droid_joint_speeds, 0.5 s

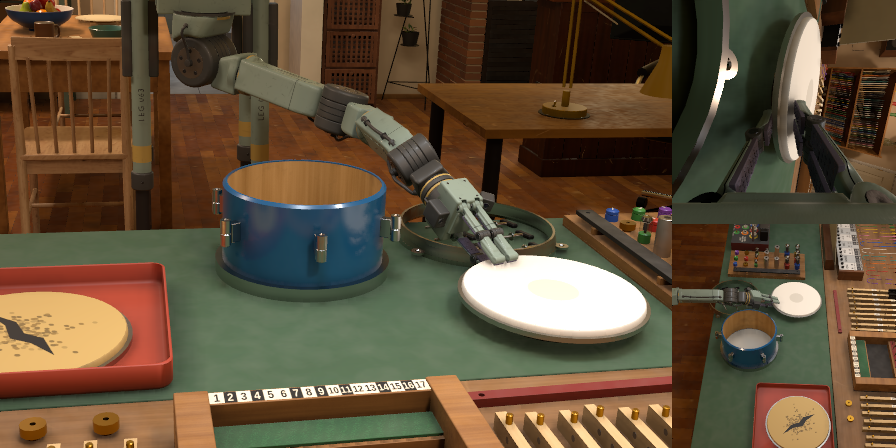R joints -51 80 80 50 -43 -31 53, 1043 380 41, 85 31 -42, 39 14 91, 25. Torso joints 607. Base. Camera 2280 -143 554, -92 20 -33, 20 98 4

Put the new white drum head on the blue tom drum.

[-0.01, 0.04, -0.03, 0.04, 0.03, -0.01, -0.02, 1.00, 0.000, 0.000, 0.000, 0.000]
